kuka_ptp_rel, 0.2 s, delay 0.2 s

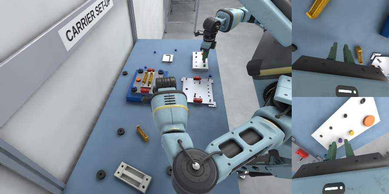R joints 121 53 -91 116 -89 90 -117, 461 -237 61, 1 0 -100, 0 -100 0, 25. L joints 118 69 -89 123 91 -91 67, 422 322 59, 0 -1 -100, 24 -97 1, 21. Torso joints 381. Base. Camera 195 707 670, 46 -53 -71, -81 -58 -9

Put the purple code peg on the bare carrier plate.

L: PTP_REL {A1 -1.27, A2 5.18, A3 1.03, A4 -3.52, A5 -0.27, A6 0.52, A7 -10.03}
